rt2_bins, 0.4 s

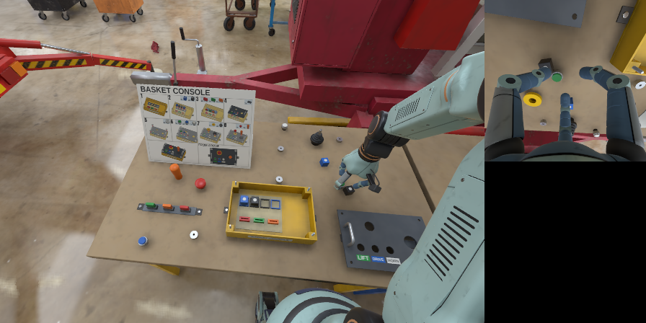R 419 -101 89, -1 1 -100, 38 93 1, 51, tips 0 -33 146, 29 17 146, -29 17 146. Base. Camera 41 217 701, 57 5 -82, 10 -100 0

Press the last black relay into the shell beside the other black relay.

0 135 99 114 128 126 165 164 128 128 128 128 128 128 128 128 128 128 128 128
